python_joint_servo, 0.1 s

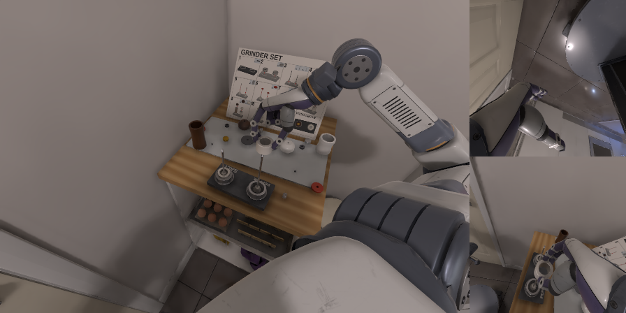R joints -31 69 60 135 103 -81 23, 345 -317 1099, -10 34 -93, 96 28 0, 32, tips 15 23 124, 24 70 125, 7 70 125, -10 43 56, -22 42 51. L joints 20 33 -83 81 58 -92 70, 118 216 582, -98 2 -21, -19 -46 87, 96, tips 15 12 123, 21 -106 124, 4 -106 125, -13 -107 122, -28 -104 102. Torso joints 701. Base. Head -37 47. Camera 114 -47 1412, 55 -41 -73, -60 -80 0
right.servo_j([-0.542, 1.210, 1.048, 2.349, 1.802, -1.405, 0.409])
right.gripper.move(0.032)
right.move_thumb(0.015, 0.023, 0.124)
right.move_index(0.024, 0.070, 0.125)
right.move_middle(0.007, 0.070, 0.125)
right.move_ring(-0.010, 0.043, 0.056)
right.move_little(-0.022, 0.042, 0.051)
left.servo_j([0.342, 0.584, -1.442, 1.408, 1.012, -1.607, 1.222])
left.gripper.move(0.096)
left.move_thumb(0.015, 0.012, 0.123)
left.move_index(0.021, -0.106, 0.124)
left.move_middle(0.004, -0.106, 0.125)
left.move_ring(-0.013, -0.107, 0.122)
left.move_little(-0.028, -0.104, 0.102)
torso.move(0.701)
base.move(0.000, 0.000, 0.000)
head.move(-0.645, 0.820)

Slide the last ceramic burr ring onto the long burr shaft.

right.servo_j([-0.547, 1.199, 1.039, 2.366, 1.779, -1.385, 0.434])
right.gripper.move(0.017)
right.move_thumb(0.018, 0.049, 0.116)
right.move_index(0.022, 0.056, 0.122)
right.move_middle(0.006, 0.059, 0.121)
right.move_ring(-0.010, 0.042, 0.056)
right.move_little(-0.021, 0.041, 0.052)
